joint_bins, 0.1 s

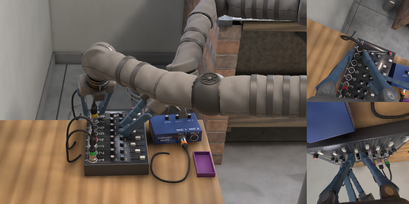R joints 84 22 -106 100 -162 76 -116, 630 -11 883, 64 12 -76, -19 98 0, 17. L joints 80 0 -81 35 -110 77 -58, 733 -57 911, 17 -40 -90, -92 -39 0, 31. Camera 457 1151 1727, 7 -84 -54, -99 -10 4

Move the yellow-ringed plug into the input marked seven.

128 128 128 128 128 128 128 36 128 128 128 127 128 128 127 67
